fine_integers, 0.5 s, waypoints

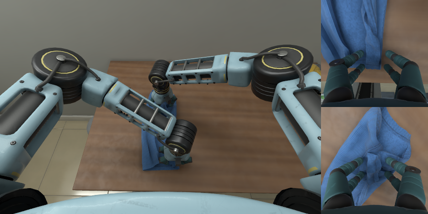R 491 -13 39, 8 -5 -100, 54 -84 9, 47, tips 18 -32 131, 19 32 131, -19 32 131, -19 -32 131. L 259 -54 31, 0 0 -100, 2 -100 0, 46, tips 19 31 131, 19 -31 131, -19 -31 131, -19 31 131. Base. Head 0 57. Camera 124 0 604, 54 0 -84, 0 -100 0
49145,-1293,3933,29417,8685,878,4741,1842,-3184,13092,1857,3177,13069,-1857,3179,13069,-1857,-3183,13076,25851,-5356,3101,-31399,-244,4,4554,1850,3114,13113,1857,-3060,13100,-1857,-3069,13113,-1857,3067,13135,0,0,0,-12,10015

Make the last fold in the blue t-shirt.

45353,4715,3956,31781,9481,116,4786,1842,-3148,13097,1857,3216,13074,-1857,3219,13073,-1857,-3223,13081,25347,1447,3396,-29453,-144,50,4626,1850,3152,13114,1857,-3099,13105,-1857,-3108,13117,-1857,3107,13140,-2,3,1,-25,10017
